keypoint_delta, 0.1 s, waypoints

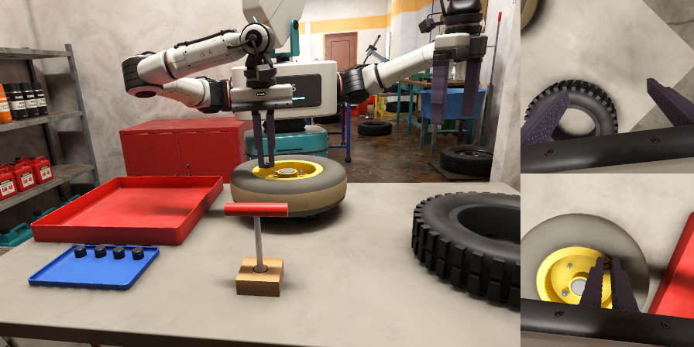R 2 198 742, 1 100 0, -100 1 7, 12. L 422 119 755, 0 100 0, 80 0 60, 128. Base. Camera 1197, -2 29 96, 100 6 0

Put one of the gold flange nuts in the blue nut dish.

R473500494493500496503499504 L501500501501501498498500501 B500500500
